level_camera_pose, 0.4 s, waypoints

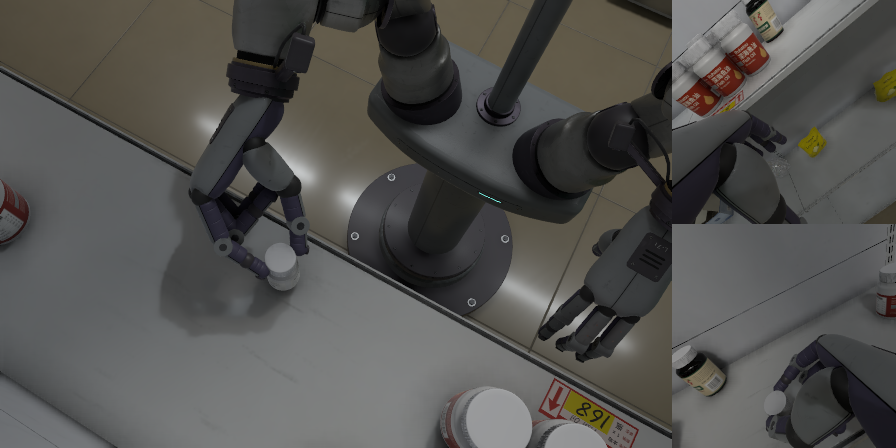R -53 544 165, 43 59 -68, -89 15 -43, 6, tips 16 29 137, 24 70 138, 5 32 80, -11 28 71. L 294 674 158, 0 100 0, 54 0 84, 106, tips 17 12 136, 28 -115 137, 6 -116 138, -18 -116 134. Camera 1860, 1 94 34, 100 -1 0
R487636291543559432411515457006t500500500i500500500m500500500r500500500 L574669289500600500554500584106t500500500i500500500m500500500r500500500

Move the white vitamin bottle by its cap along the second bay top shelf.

R487637291543559432411515457000t502511498i499490497m500499501
